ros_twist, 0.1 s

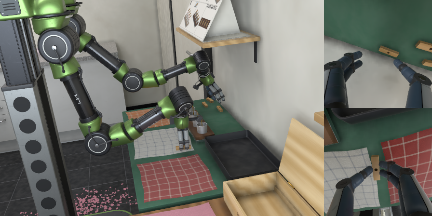R 480 -212 41, 0 -2 -100, -10 -99 2, 12, tips 0 -20 145, 12 10 146, -12 9 146. L 747 162 74, 39 -17 -90, -11 97 -23, 71, tips 0 45 146, 12 -43 147, -12 -44 147. Base. Camera 260 -1405 695, 12 92 -37, 98 -16 -10

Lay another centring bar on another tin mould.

right_twist: {linear: {x: 0.000, y: 0.000, z: 0.000}, angular: {x: 0.00, y: 0.00, z: 0.00}}
right_gripper: {position: 0.000}
right_thumb: {thumb_x: 0.000, thumb_y: 0.000, thumb_z: 0.000}
right_index: {index_x: 0.000, index_y: 0.000, index_z: 0.000}
right_middle: {middle_x: 0.000, middle_y: 0.000, middle_z: 0.000}
left_twist: {linear: {x: -0.001, y: 0.004, z: -0.003}, angular: {x: 0.00, y: 0.00, z: 0.00}}
left_gripper: {position: 0.072}
left_thumb: {thumb_x: 0.000, thumb_y: 0.000, thumb_z: 0.000}
left_index: {index_x: 0.000, index_y: 0.000, index_z: 0.000}
left_middle: {middle_x: 0.000, middle_y: 0.000, middle_z: 0.000}
cmd_vel: {linear: {x: 0.000, y: 0.000}, angular: {z: 0.00}}
